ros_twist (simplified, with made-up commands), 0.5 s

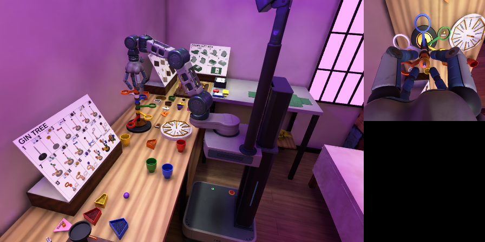R 641 -57 296, -1 -1 -100, -65 76 -1, 46, tips 0 -33 157, 32 0 158, 0 33 157, -33 0 158. Base. Camera 102 1100 802, 17 -84 -51, -97 -23 4

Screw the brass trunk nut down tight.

twist: {linear: {x: 0.000, y: 0.000, z: 0.000}, angular: {x: 0.00, y: 0.00, z: 0.00}}
gripper: {position: 0.031}
thumb: {thumb_x: 0.000, thumb_y: 0.022, thumb_z: 0.002}
index: {index_x: -0.026, index_y: 0.000, index_z: 0.000}
middle: {middle_x: 0.000, middle_y: -0.023, middle_z: 0.002}
ring: {ring_x: 0.026, ring_y: 0.000, ring_z: 0.000}
cmd_vel: {linear: {x: 0.000, y: 0.000}, angular: {z: 0.000}}
